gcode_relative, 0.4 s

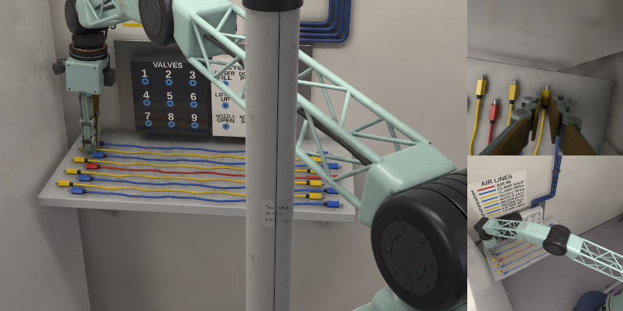R 886 714 24, 0 9 -100, 100 1 0, 13. Camera -681 174 856, 87 10 -48, 11 -99 -1

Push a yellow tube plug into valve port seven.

G91 G1 X-11.4 Y-10.4 Z49.5 A-0.1 B0.4 C-6.9 S0.0
